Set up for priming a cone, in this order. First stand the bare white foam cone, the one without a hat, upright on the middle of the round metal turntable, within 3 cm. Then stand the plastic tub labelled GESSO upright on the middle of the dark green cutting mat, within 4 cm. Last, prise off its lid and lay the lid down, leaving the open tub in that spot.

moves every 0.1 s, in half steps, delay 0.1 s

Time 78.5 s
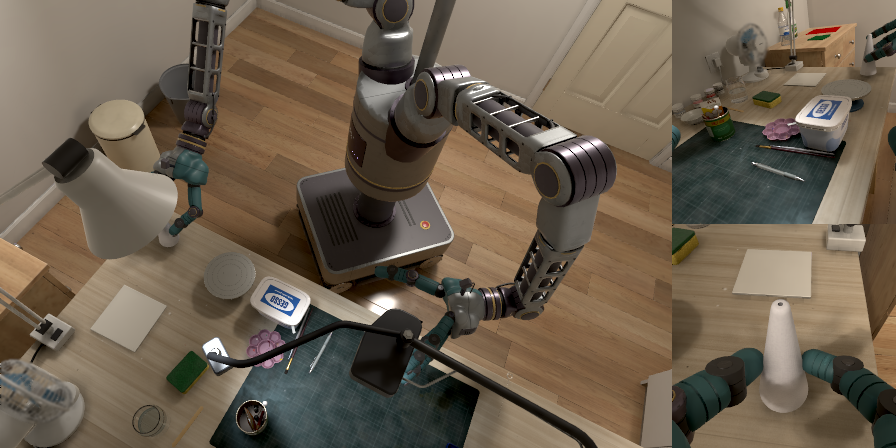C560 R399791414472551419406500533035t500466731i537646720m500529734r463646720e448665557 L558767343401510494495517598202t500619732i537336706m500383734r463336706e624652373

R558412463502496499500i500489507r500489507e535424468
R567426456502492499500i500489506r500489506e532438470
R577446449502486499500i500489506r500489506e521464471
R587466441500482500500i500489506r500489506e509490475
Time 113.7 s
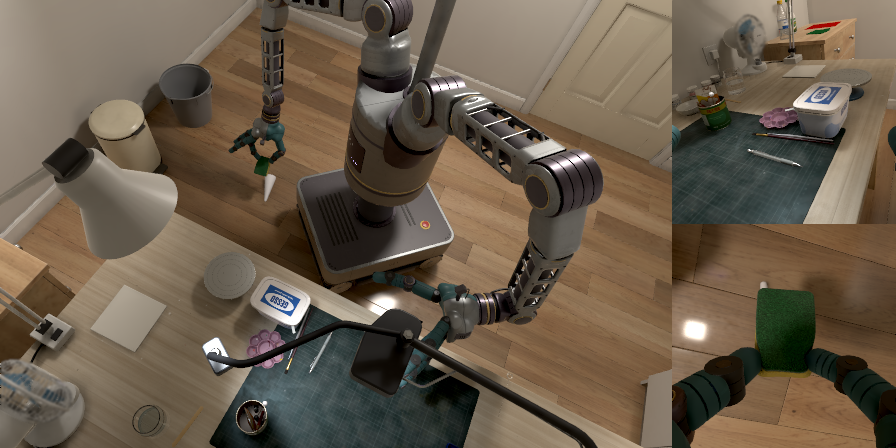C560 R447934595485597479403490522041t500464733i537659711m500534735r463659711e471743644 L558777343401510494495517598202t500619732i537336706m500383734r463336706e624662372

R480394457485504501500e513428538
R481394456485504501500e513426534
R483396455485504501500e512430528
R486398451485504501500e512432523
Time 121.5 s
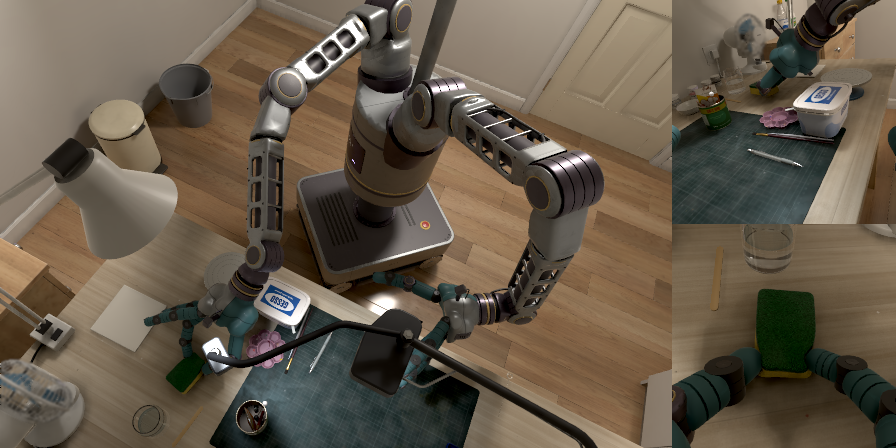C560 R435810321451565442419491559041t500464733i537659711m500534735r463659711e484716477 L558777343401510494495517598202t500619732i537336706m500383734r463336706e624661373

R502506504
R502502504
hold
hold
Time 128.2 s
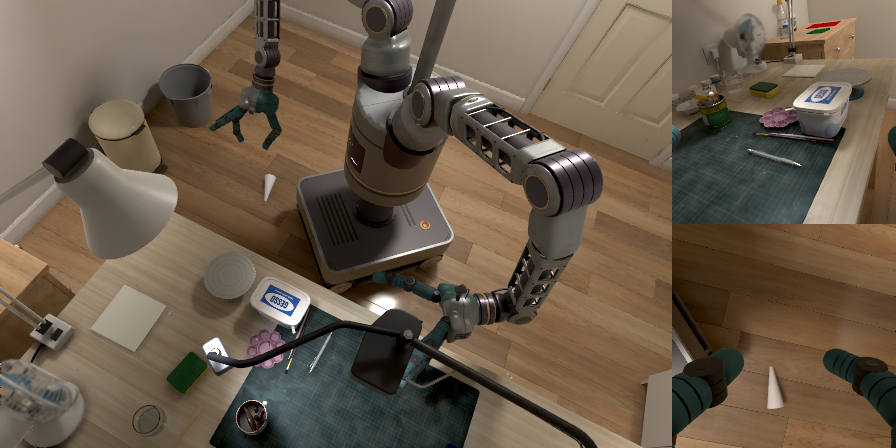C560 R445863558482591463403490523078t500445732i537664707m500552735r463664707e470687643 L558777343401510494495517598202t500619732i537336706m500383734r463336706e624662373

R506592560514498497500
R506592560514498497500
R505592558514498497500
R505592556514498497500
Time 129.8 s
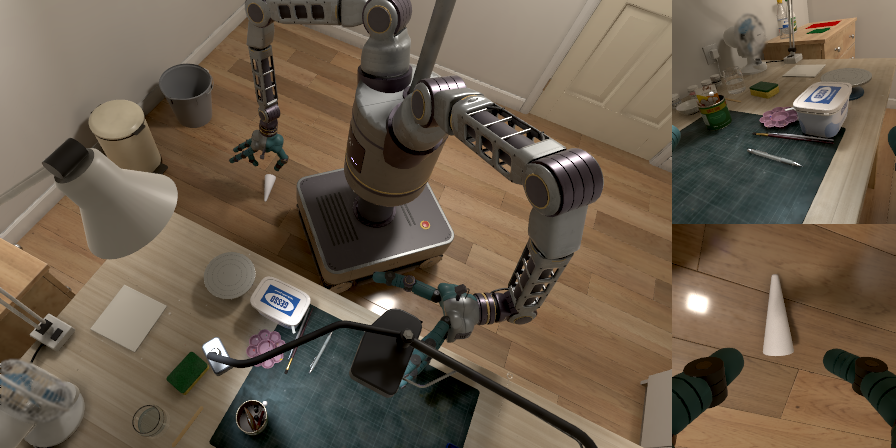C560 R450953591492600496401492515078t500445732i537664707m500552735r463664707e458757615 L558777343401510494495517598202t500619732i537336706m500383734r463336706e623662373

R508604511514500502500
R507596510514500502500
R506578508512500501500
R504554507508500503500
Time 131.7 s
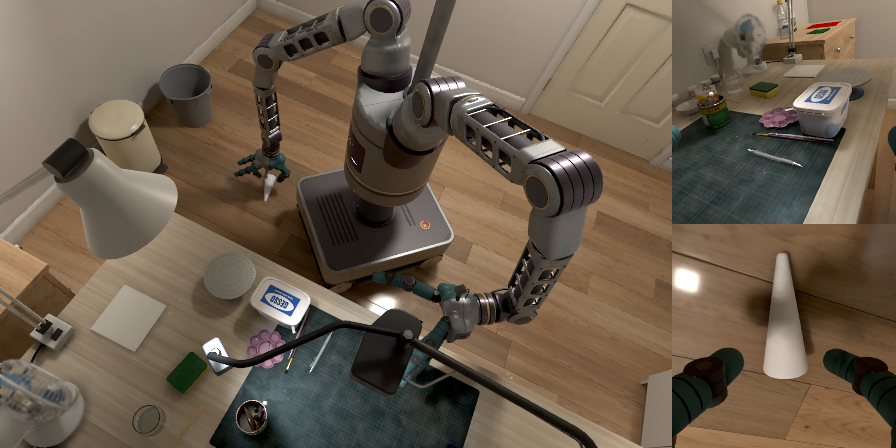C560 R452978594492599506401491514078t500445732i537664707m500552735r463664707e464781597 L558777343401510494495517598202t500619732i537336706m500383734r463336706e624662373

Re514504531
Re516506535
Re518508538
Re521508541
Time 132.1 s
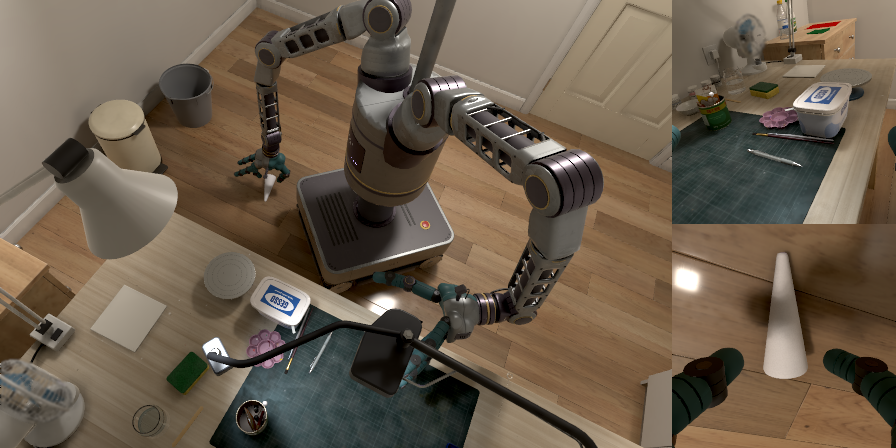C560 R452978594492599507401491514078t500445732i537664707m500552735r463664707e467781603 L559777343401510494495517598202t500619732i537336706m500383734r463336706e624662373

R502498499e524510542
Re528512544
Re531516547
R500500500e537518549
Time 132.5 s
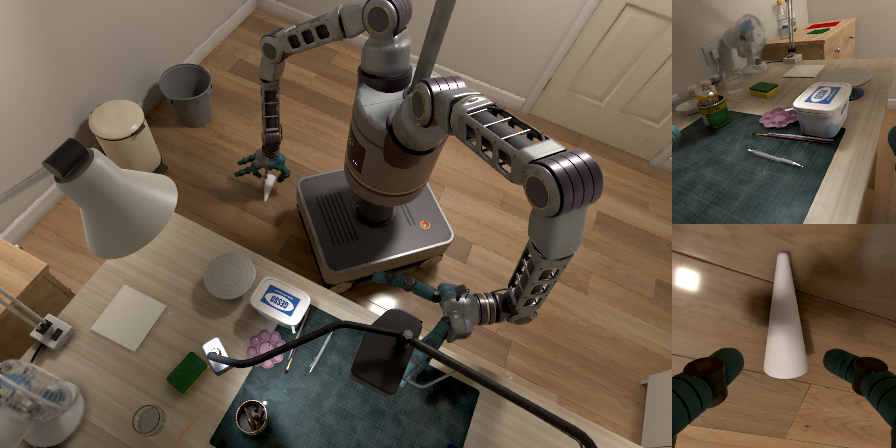C560 R452978594492599507401491514078t500445732i537664707m500552735r463664707e472783611 L558777343401510494496517598202t500619732i537336706m500383734r463336706e624662373

Re541520549
R499504498498500501500e538522534
R497520499e528528501
R497536499497500499500e517536471
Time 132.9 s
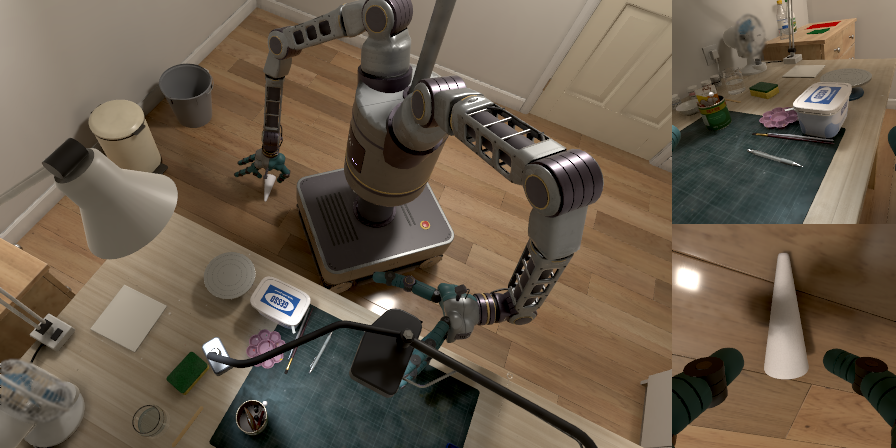C560 R452979594492599507401492514078t500445732i537664707m500552735r463664707e478787616 L559777343401510494495517598202t500619732i537336706m500383734r463336706e624662372

R496544497e514540457
R496544497500498500500e514542452
R496542497e517544451
R493540499e522544452
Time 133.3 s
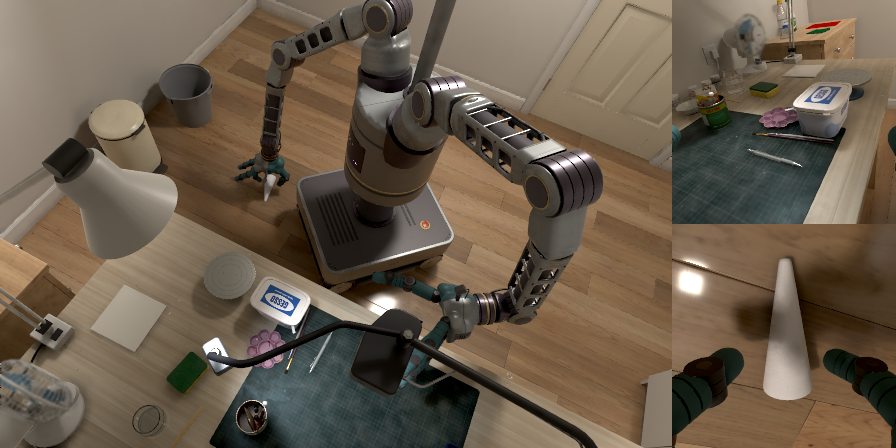C560 R452989594494600505401493513078t500445732i537664707m500552735r463664707e480796606 L558777343401510494495517598202t500619732i537336706m500383734r463336706e623662373

R493534499e526542459
R496526500
R497512499501500502500
R497504499
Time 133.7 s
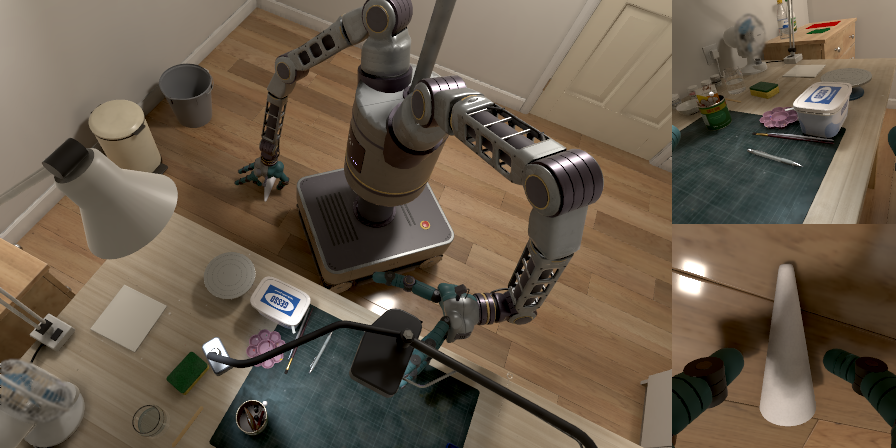C560 R451995594494600506401493513078t500445732i537664707m500552735r463664707e485802601 L559777343401510494495517598202t500619732i537336706m500383734r463336706e624662373

hold
hold
R496500502500500500500t500504500m500496500
R494502501t500510500m500490500
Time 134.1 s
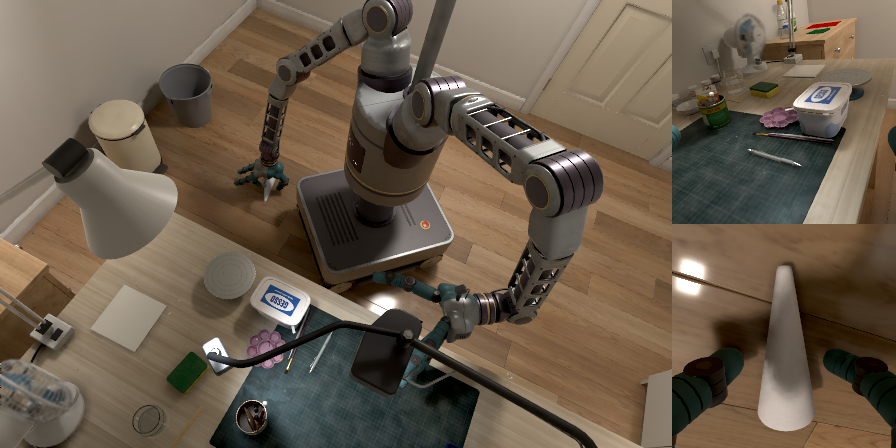C560 R451996594494600506401493513078t500445732i537664707m500552735r463664707e485802600 L559777343401510494495517598202t500619732i537336706m500383734r463336706e624662373

Rt500512500m500488500
R500500500t500512500m500488500
Rt500512500m500488500e498502492
Rt500512500m500488500
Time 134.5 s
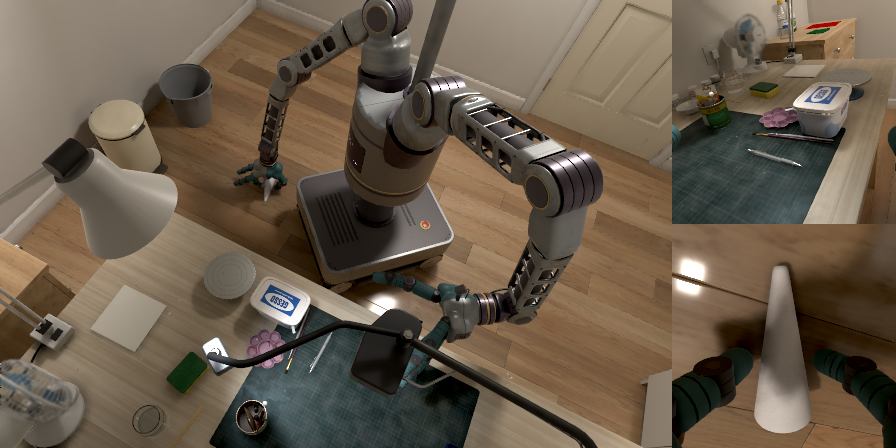C560 R450996594494600506401493513052t500458732i537664707m500538735r463664707e486803599 L558777343401510494495517598202t500619732i537336706m500383734r463336706e624662373

Rt500512500m500488500
Rt500501499m500498499
Rt500501498i500498502m500494497r500498502
Rt500504498i500492507m500490496r500492507
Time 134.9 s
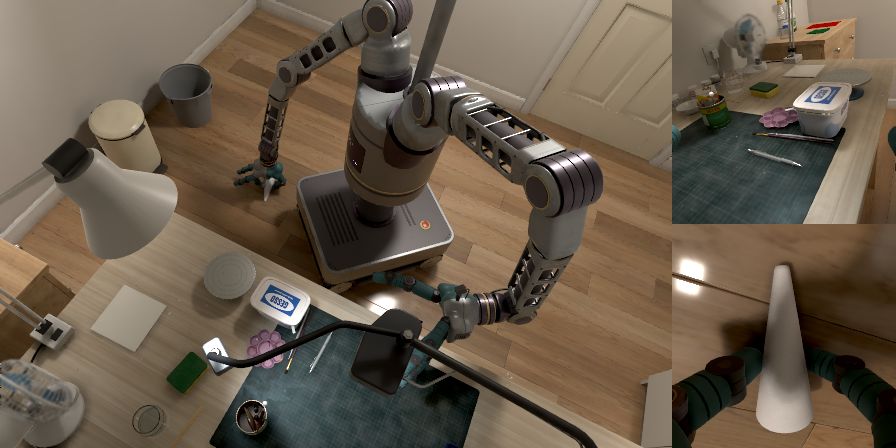C560 R450996594494600506401493513040t500464732i537664707m500532735r463664707e485803599 L558777343401510494495517598202t500619732i537336706m500383734r463336706e624662373

Rt500506498i500487510r500489509
Rt500507498i500488510m500491497r500489509
Ri500490508r500490508
Ri500489507r500490507
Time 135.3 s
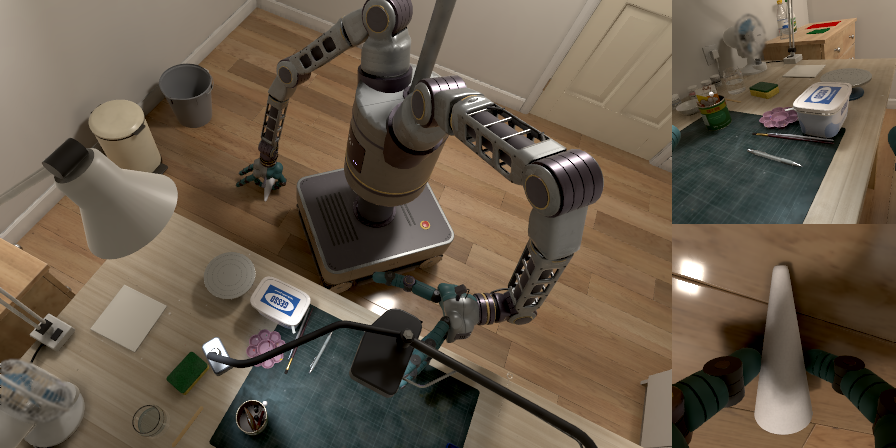C560 R450996594494600506401493513038t500464731i537652717m500530734r463653717e485803599 L558777343401510494495517598202t500619732i537336706m500383734r463336706e624662373

Ri500492505r500491507
Ri500495503r500494504
Ri500491505r500493504
R500494500r500496502
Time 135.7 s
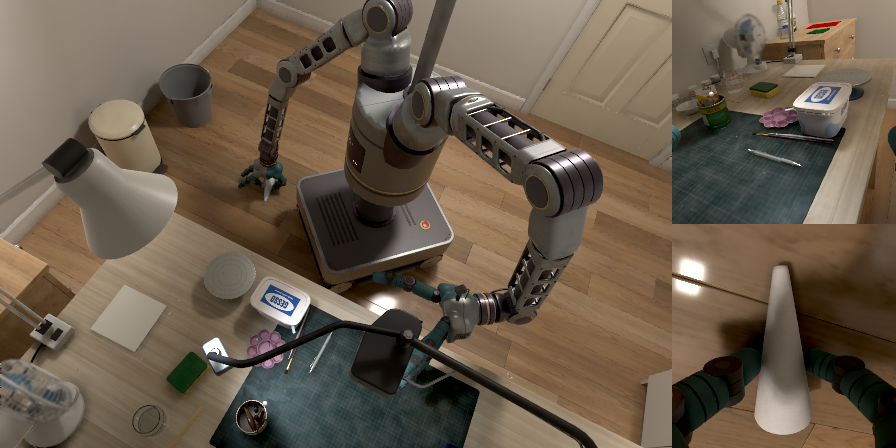C560 R450996594494600506401493513038t500464731i537642724m500530734r463642724e485803599 L558777343401510494495517598202t500619732i537336706m500383734r463336706e624662373

R499478498i500492504r500496502
R497458499i500493503r500494503
R499444498i500494503r500494503
R501438497i500493503r500494503
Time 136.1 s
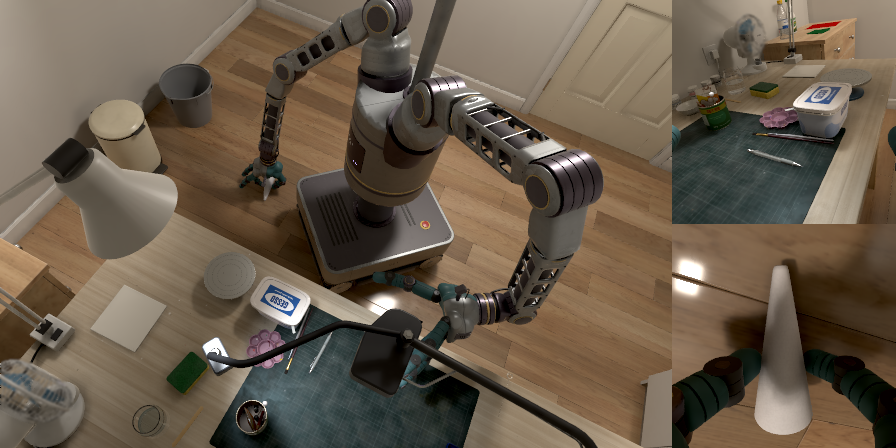C560 R449991593493600506401492513038t500464731i537631729m500530734r463635728e478795602 L558777343401510494495517598202t500619732i537336706m500383734r463336706e624662373

R503446496i500494502r500495502
R504458498r500495502
R504476498r500495502
Rr500495502
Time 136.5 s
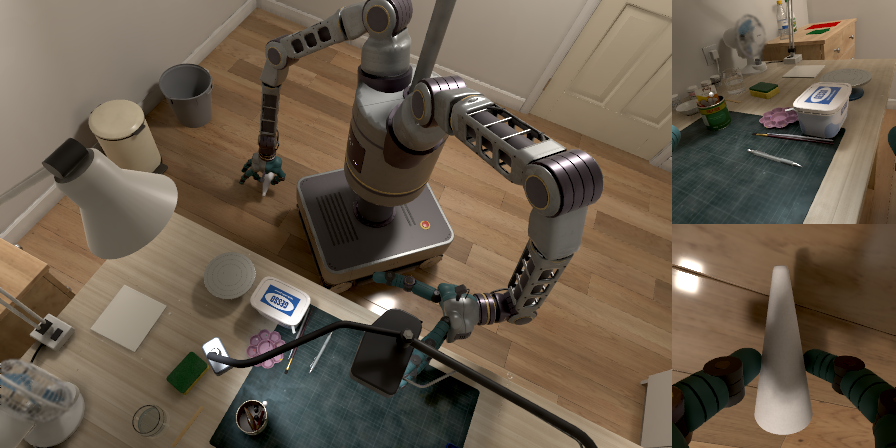C560 R449981592493600506401492513038t500464731i537624732m500530734r463628731e474787608 L558777343401510494495517598202t500619732i537336706m500383734r463336706e624662372

hold
hold
R499476494496500500500
R494450485491500500500e485458541
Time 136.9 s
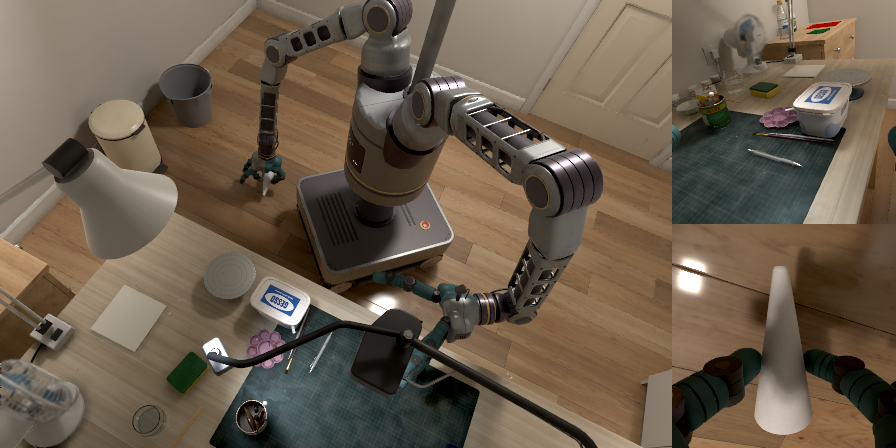C560 R449981592494600506401493513038t500464731i537624732m500530734r463624732e473786609 L559777343401510494495517598202t500619732i537336706m500383734r463336706e624662373

R489422479486498498500e479432559
R488406472481498499500e473418561
R484394470478500498500e471406556
R488392468478500496500
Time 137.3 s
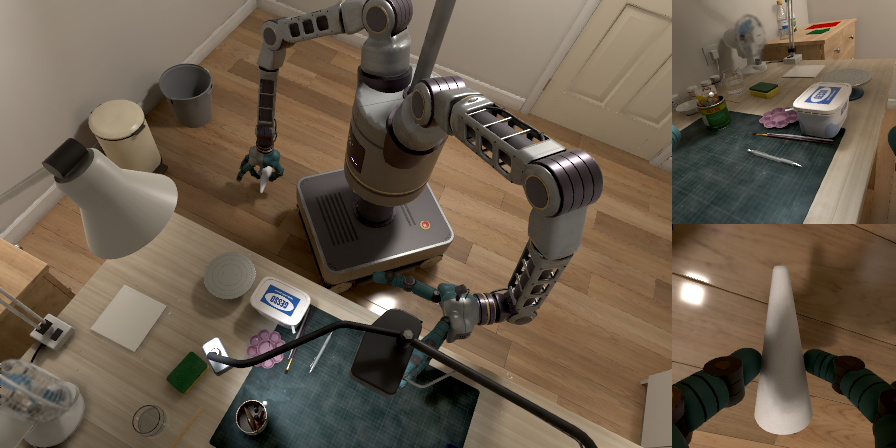C560 R446964587492600496401493512038t500464731i537624732m500530734r463624732e469770624 L559777343401510494495517598202t500619732i537336706m500383734r463336706e624662373

R487390466478498496500
R490392467478498496500
R487392466478498496500
R487392466476498497500
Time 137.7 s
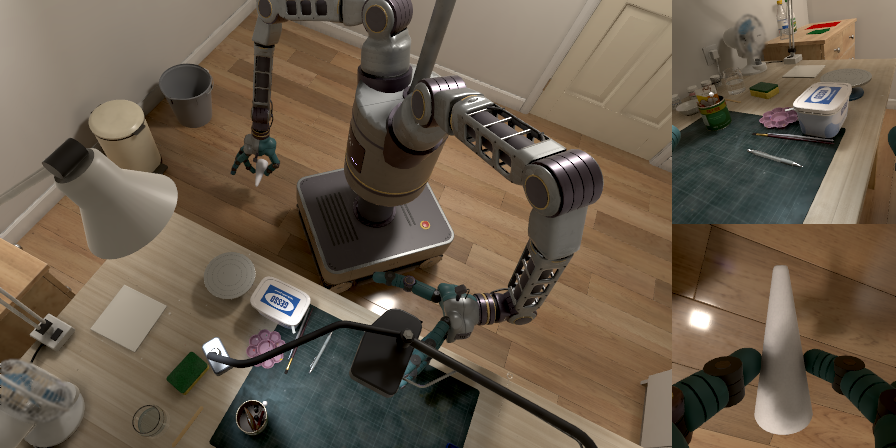C560 R442941580493598482401495512038t500464731i537624732m500530734r463624732e465750632 L558777343401510494495517598202t500619732i537336706m500383734r463336706e624662372

R489392465476498497500
R489392465478498496500
R488392464478498496500
R489392461478498496500
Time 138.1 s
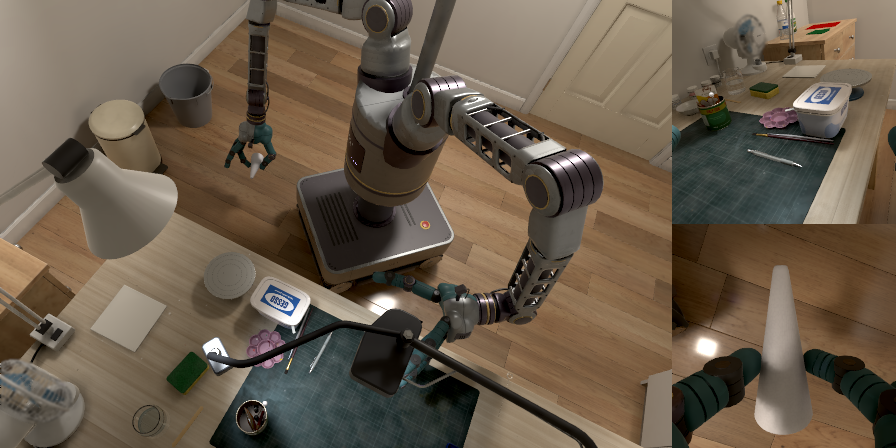C560 R438918572493594468401497511038t500464731i537624732m500530734r463624732e460729634 L559777343401510494495517598202t500619732i537336706m500383734r463336706e624662373

R491394457477498499500e474408471
R490396455477498499500e481416476
R491398453477498499500e485422476
R493396452477498499500e487426475
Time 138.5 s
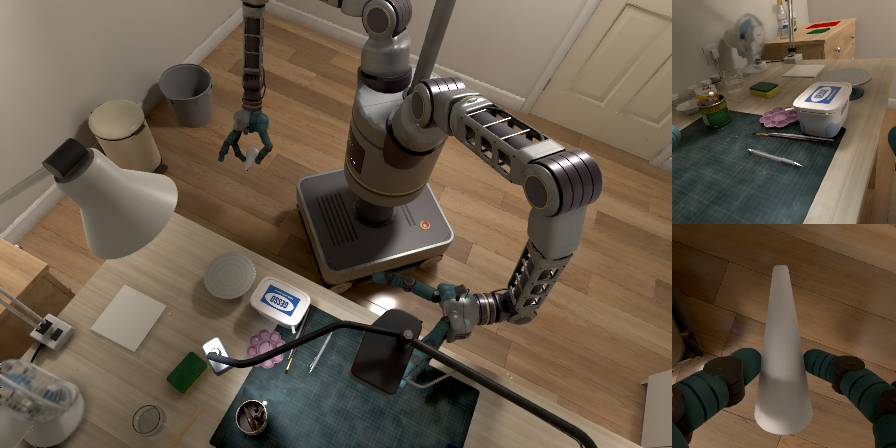C560 R436896563493589454401498511038t500464731i537624732m500530734r463624732e459711633 L558777343401509494495517598202t500619732i537336706m500383734r463336706e624662372

R498400449477498499500
R495398446477498499500
R498400445477498499500
R498402440475498500500
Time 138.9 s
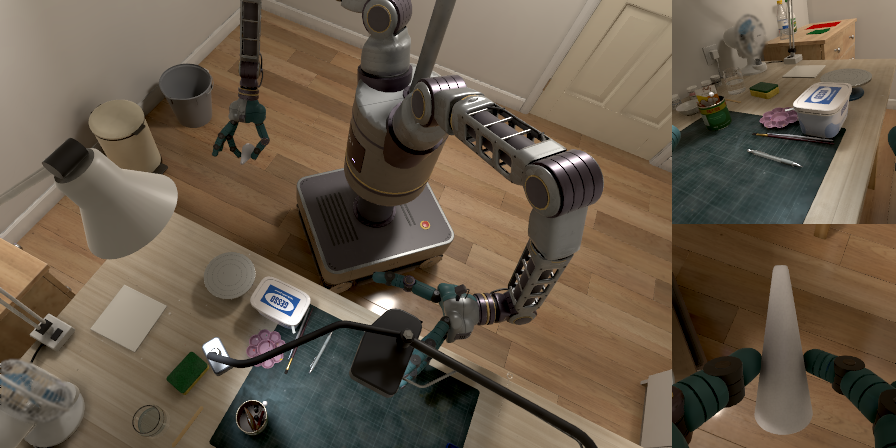C560 R435875551494581442401499510038t500464731i537624732m500530734r463624732e459697632 L559777343401510494495517598202t500619732i537336706m500383734r463336706e624662372

R500404439476500501500
R502404438476500501500
R503404437476498501500e511466503
R501404436476498501500e509468500
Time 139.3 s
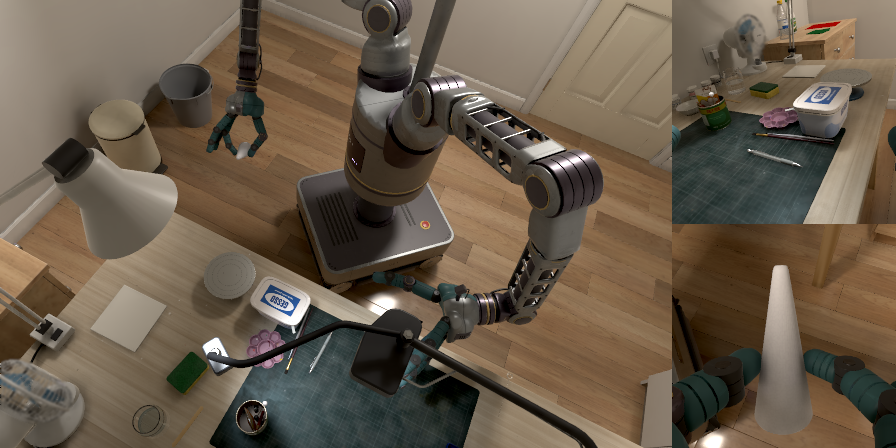C560 R435854538493572431401500510038t500464731i537624732m500530734r463624732e463688634 L559777343401510494495517598202t500619732i537336706m500383734r463336706e624662372

R501404436476500501500e511472503
R503404436476500501500
R502404438476500501500
R502404438476498501500
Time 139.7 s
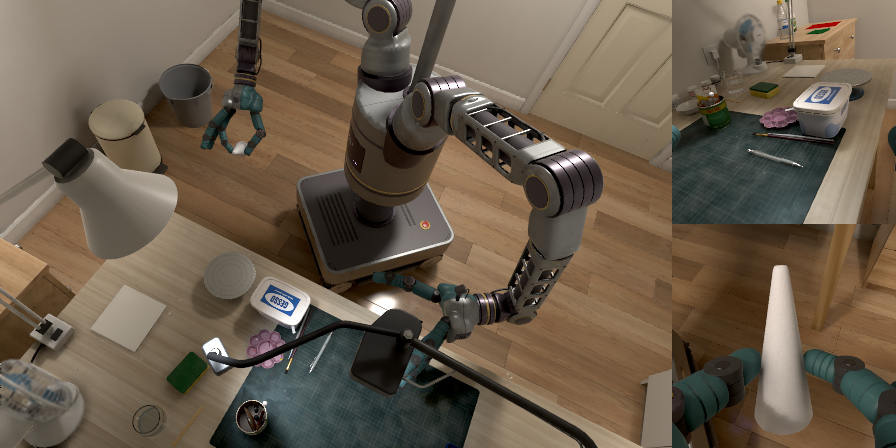C560 R435834524492561421401500510038t500464731i537624732m500530734r463624732e466680635 L558777343401510494495517598202t500619732i537336706m500383734r463336706e624662372

R502404438476498501500
R502406436476500501500
R502406436474500502500
R502404436475500504500
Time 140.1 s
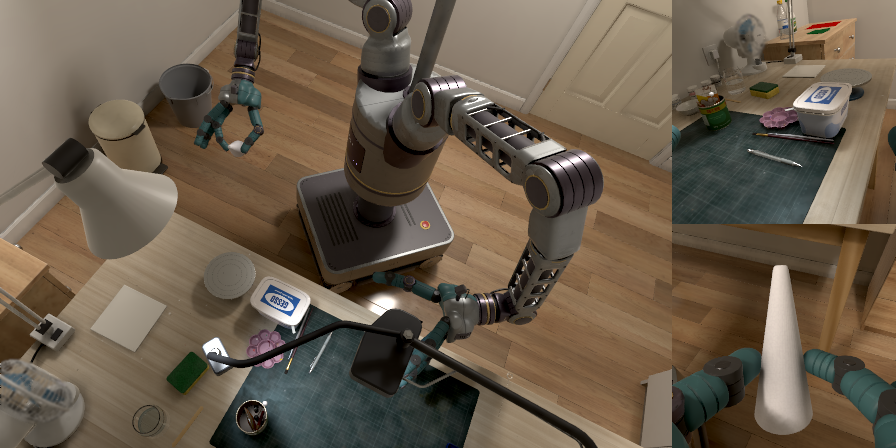C560 R435815510492549413401501510038t500464731i537624732m500530734r463624732e468676636 L558777343401510494495517598202t500619732i537336706m500383734r463336706e624662372

R502406434477500503500e503498501
R502410429476500501500e497500495
R505416423476498501500e490516494
R506424420477498503500e487528498
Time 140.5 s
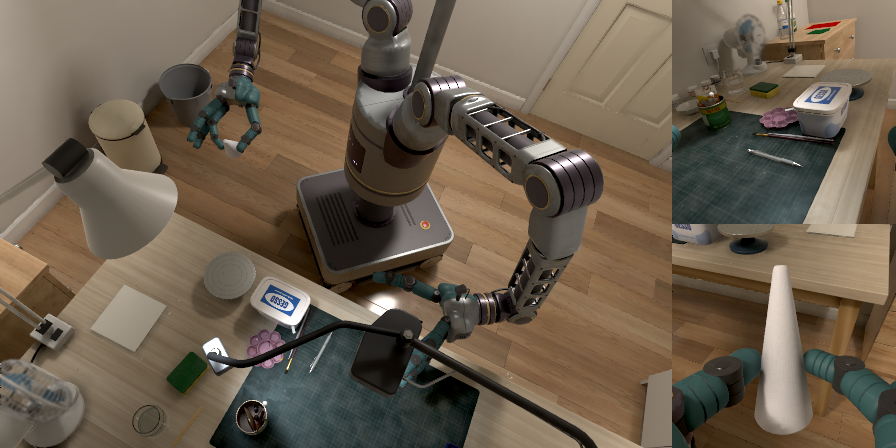C560 R435796495491535407400501510038t500464731i537624732m500530734r463624732e468674635 L559777343401510494495517598202t500619732i537336706m500383734r463336706e624662373

R508430412477500503500e479538495
R510438407479500502500e474548489
R511446400480498501500
R512456397480498501500
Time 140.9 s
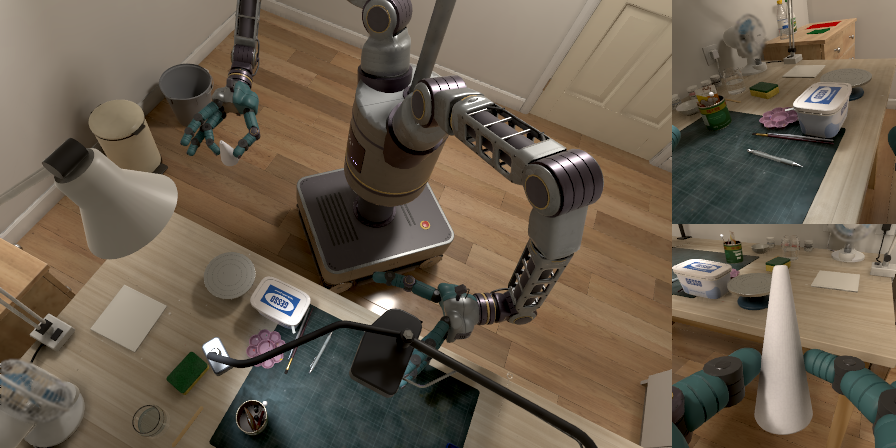C560 R437781476492522403400500508038t500464731i537624732m500530734r463624732e463681631 L558777343401510494495517598202t500619732i537336706m500383734r463336706e624662373

R514466393483500502500
R514476393485500501500
R515484391485500501500
R515492391488500502500
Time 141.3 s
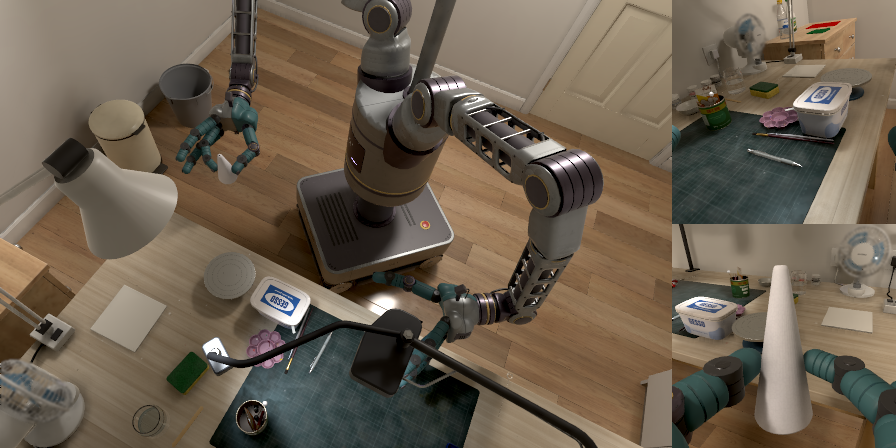C560 R439775453494511401400501506038t500464731i537624732m500530734r463624732e454696622 L558777343401510494495517598202t500619732i537336706m500383734r463336706e624662373

R517498390489500501500
R517502390491500500500
R516506388491500500500e465580416
R519506389492500502500
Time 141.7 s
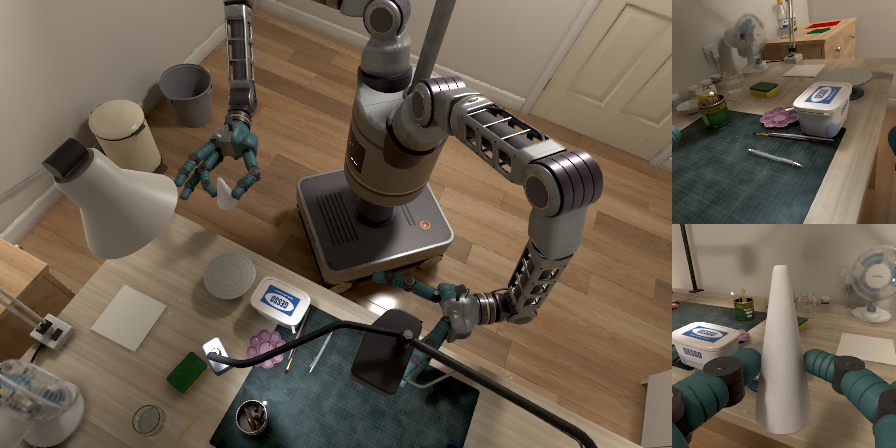C560 R442775428495502400400501505038t500464731i537624732m500530734r463624732e446712605 L558777343401510494495517598202t500619732i537336706m500383734r463336706e624662373

R517506390492500502500
R517506390491500500500
R517506390491500500500e488562398
R515506391494500501500e495564399
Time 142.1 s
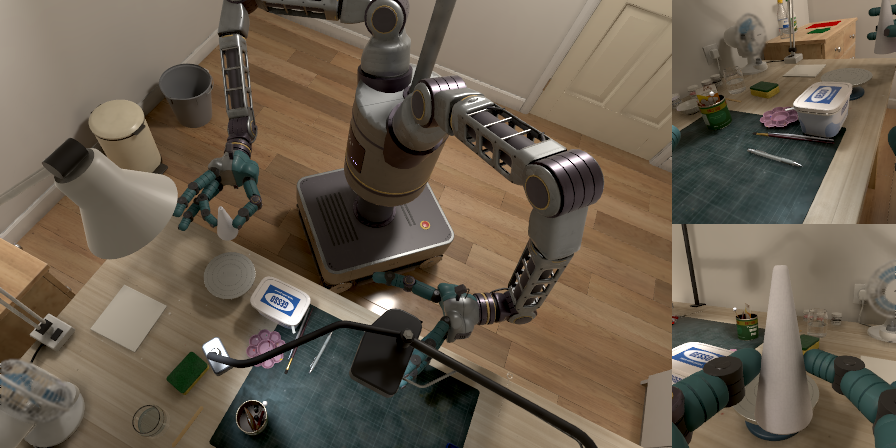C560 R445777404498495400400500502038t500464731i537624732m500530734r463624732e442725584 L558777343401510493495517598202t500619732i537336706m500383734r463336706e624662373

R513516399496502500500e500558405
R509526414496502500500
R505532441
R502526465
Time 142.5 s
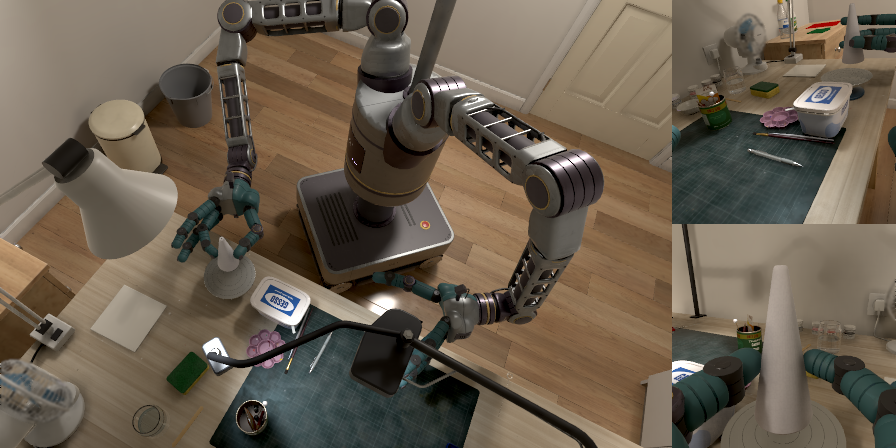C560 R448781384499490400400500501038t500464731i537624732m500530734r463624732e442735566 L558777343401510494495517598202t500619732i537336706m500383734r463336706e624662373

R500514487
hold
hold
hold
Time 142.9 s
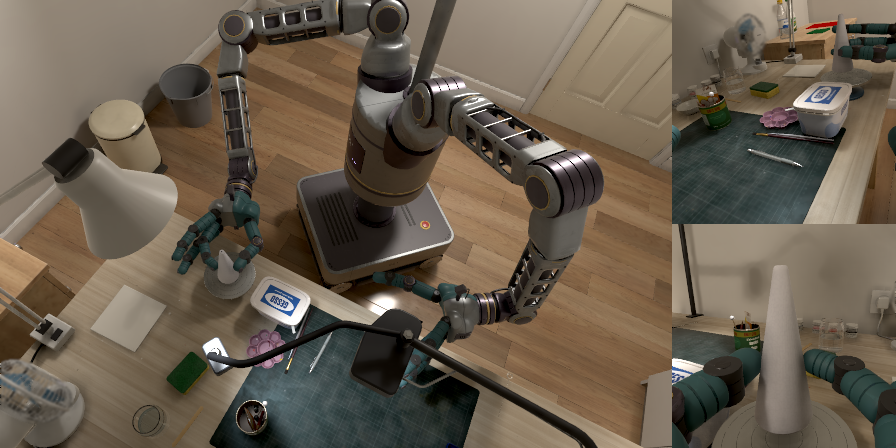C560 R448784380498490400400500502038t500464731i537624732m500530734r463624732e443737564 L559777343401510494495517598202t500619732i537336706m500383734r463336706e624662373

hold
hold
R500494504
hold
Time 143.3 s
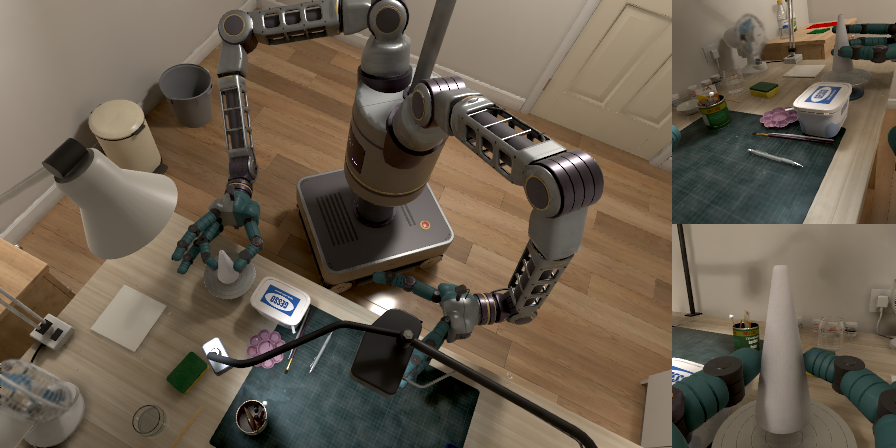C560 R448784381498491400400500502038t500464731i537624732m500530734r463624732e443737564 L559777343401510494495517598202t500619732i537336706m500383734r463336706e624662373

hold
R501496502
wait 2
R502510508502500499500
R501524515
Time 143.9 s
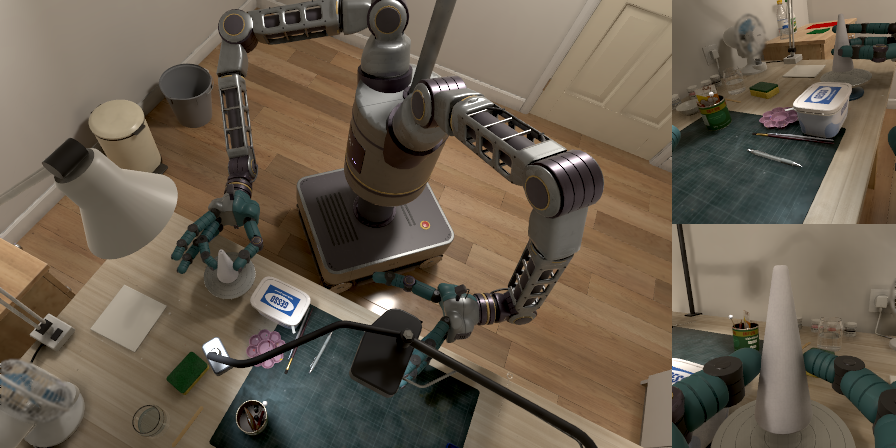C560 R447785381498492400400500502038t500464731i537624732m500530734r463624732e443737564 L558777343401510494495517598202t500619732i537336706m500383734r463336706e624662373

R500526513502500499500
R501518506
R501506502
hold
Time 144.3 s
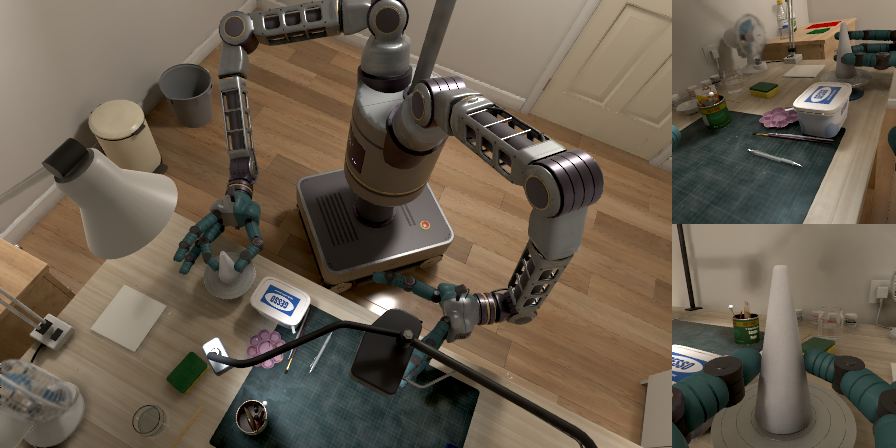C560 R448790382498492400400501502038t500464731i537624732m500530734r463624732e443739565 L559777343401510494495517598202t500619732i537336706m500383734r463336706e624662373

hold
hold
hold
Rt500505499m500495499 L490496503501502497500t500496500m500504500
Rt500501500m500499500 L480496506499504494500t500491500m500510500
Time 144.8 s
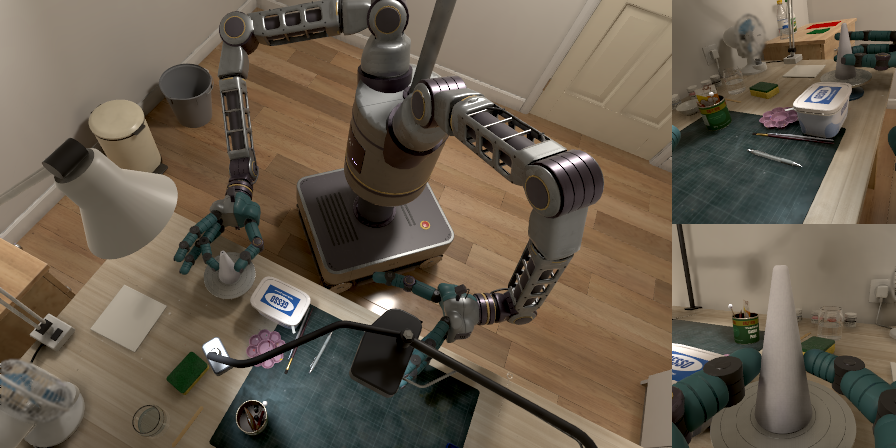C560 R447790382497492400400501502038t500464731i537624732m500530734r463624732e443739565 L558777343401510494496517599202t500619732i537336706m500383734r463336706e623661373

Rt500499500m500501500 L473496505500506491500t500488500m500512500
Rt500498500m500501500 L473498505499506489500t500490500m500511500
Rt500498500m500501500 L467498506498508488500t500492500m500511500
Rt500497500m500502500 L458498506500510487500t500494500m500511500
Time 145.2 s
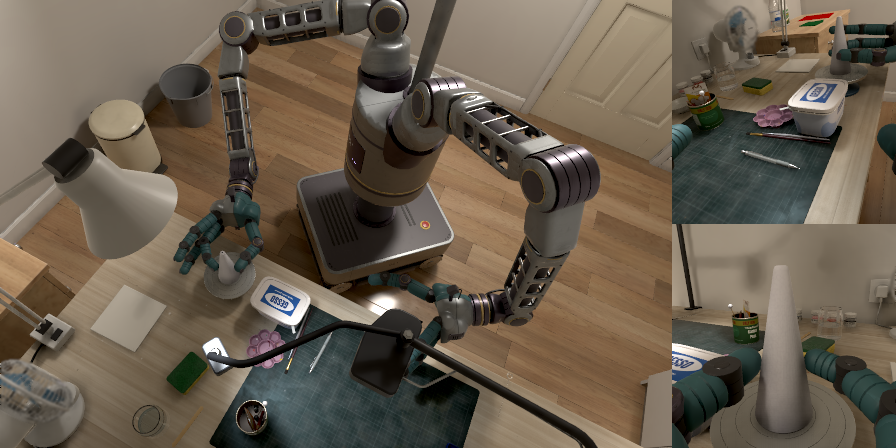C560 R447790382497492400400501502042t500463732i537624732m500532734r463624732e443739565 L552777344401516498501517599180t500606732i537336706m500398735r463336706e618657374

Rt500493500i500513494m500508500r500513493 L452496507501512484500t500494499m500511499
R501496506t500488500i500526486m500514500r500522488 L452496507500512482500t500493499m500511500
R501494524t500484500i500526485m500518500r500522487 L452498507498510483500t500492499m500512500
R502492546t500482500i500524484m500519500r500521486 L452498507498510483500t500492500m500506500
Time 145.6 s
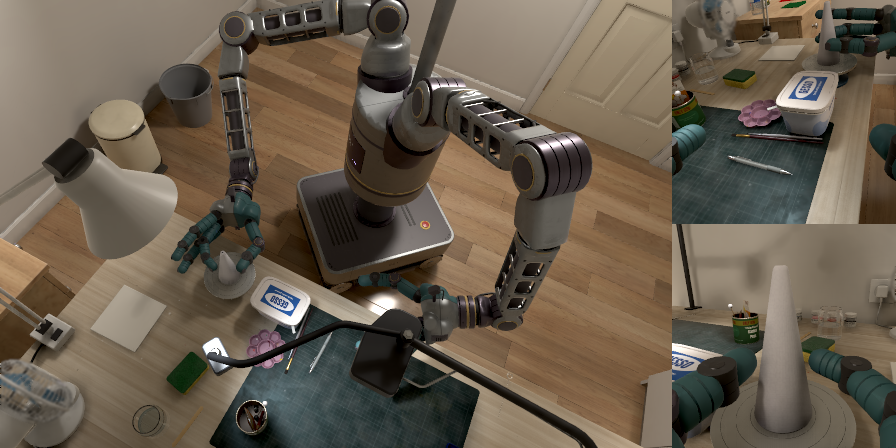C560 R447790383497492400400501503060t500454732i537642723m500543734r463640724e443739566 L542778345404527506511516598158t500598732i537336706m500412734r463336706e610650376

R503490571t500481500i500516488m500518500r500517488 L450496508498512483500t500491500m500505500
R509488586t500480500i500510492m500518500r500513491 L449496506498512483500t500491500m500504500
R523480587504498500500t500480500i500505495m500518500r500509493 L449498506498510483500t500491500
R543466574509498500500t500481500m500518500 L451498505498510483500t500500501i500500501m500506500r500500501
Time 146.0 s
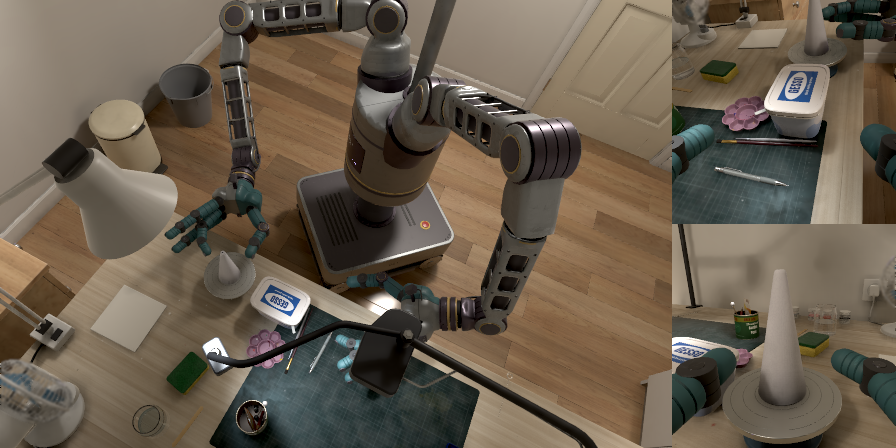C560 R448788398496494400400501504105t500432732i537662709m500565735r463661709e443733581 L531779346409538514521514597141t500588732i537336706m500419734r463336706e603644379

R568450539513498500500t500481500i500502498m500518500 L452498507500510482500t500490501i500505504m500522500r500505504
R585442508518496500500t500480500m500518500r500503497 L451498505500510482500t500498500i500500501m500499500r500500501
R597438488521494501500t500486500m500513500 L449498506498510483500t500496499m500494500
R597440488523496501500e498356431 L449498506496510484500t500497499m500490500
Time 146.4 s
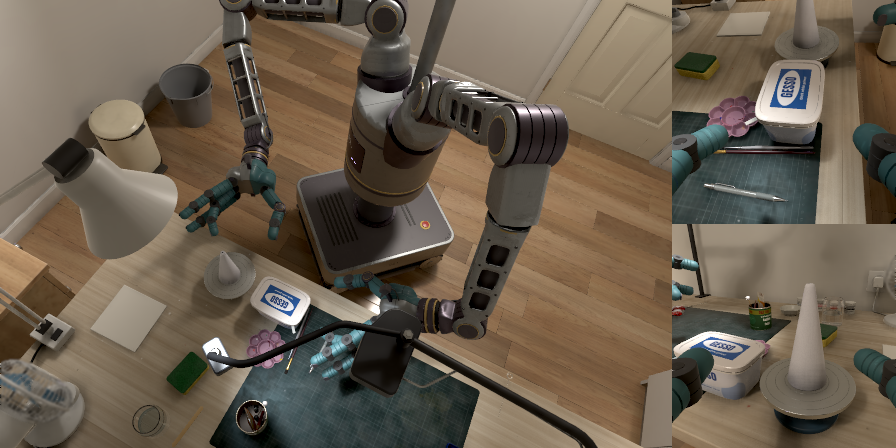C560 R462779405496505400400501504151t500409732i537664706m500588735r463661709e441713582 L521780348415549522530511595126t500583733i537338708m500428735r463338708e595639382

R597440488523496501500t500498500e509348426 L452496507497510486500t500499500m500496500
R596440489522496500500r500504496e523344418 L455496508499510485500
R595440487522496500500e538342413 L456498507499510485500
R592442486523498501500e550346418 L460496505498508488500
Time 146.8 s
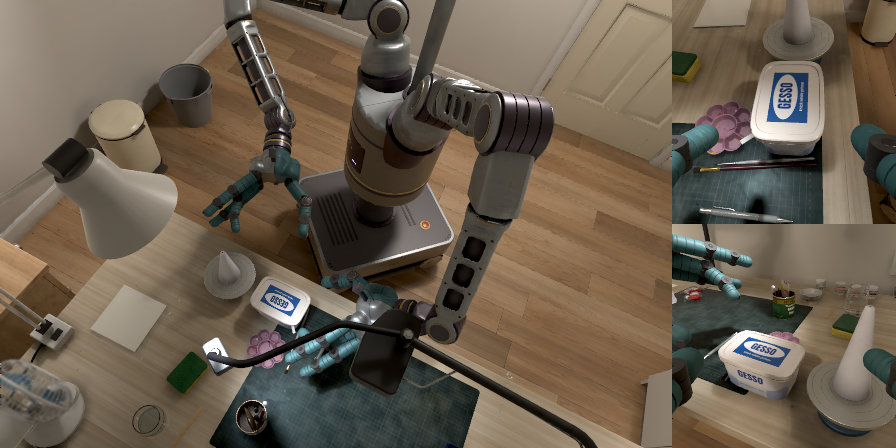C560 R481768403497521402400501503159t500405732i537664706m500592735r463661709e445680566 L511781349423558528539507592132t500582732i537336707m500422735r463336707e588637384

R576450490519498501500e551374433 L471496506498506492500
R560462494514498502500e549400447 L482496505497504495500
R547468496512496501500e560398446 L487496505498502496500
R541474497509496500500e571394442 L487496505498502496500
